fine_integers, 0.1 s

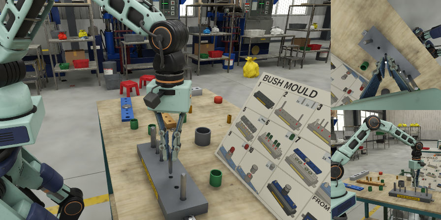R 460 -372 105, 1 -1 -100, -86 51 -1, 9. Base. Camera 289 -852 431, 29 88 -38, 95 -32 -1
46031,-37248,10540,-15594,27245,-120,863,0,0,0

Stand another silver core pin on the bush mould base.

46031,-37247,10041,-15552,27174,-77,0,-5,-17,0
